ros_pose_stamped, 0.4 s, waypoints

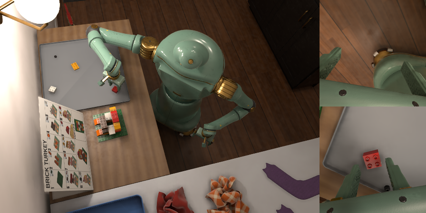R 409 -309 856, -1 0 -100, -4 -100 0, 46. L 285 292 495, 1 0 -100, -1 -100 0, 110. Base. Camera 962 141 2122, -41 -12 -90, -48 87 11
right_pose: {position: {x: 0.4088, y: -0.3089, z: 0.8563}, orientation: {x: 1.000, y: -0.019, z: -0.003, w: 0.000}}
right_gripper: {position: 0.0463}
left_pose: {position: {x: 0.2855, y: 0.2922, z: 0.4947}, orientation: {x: -1.000, y: 0.005, z: -0.004, w: 0.001}}
left_gripper: {position: 0.1100}
base: {forward: 0.0000, left: 0.0000, turn_left: 0.000}

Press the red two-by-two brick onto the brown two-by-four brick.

right_pose: {position: {x: 0.4075, y: -0.3081, z: 0.8258}, orientation: {x: 1.000, y: -0.011, z: -0.003, w: 0.000}}
left_pose: {position: {x: 0.2855, y: 0.2922, z: 0.4946}, orientation: {x: -1.000, y: 0.005, z: -0.004, w: 0.001}}
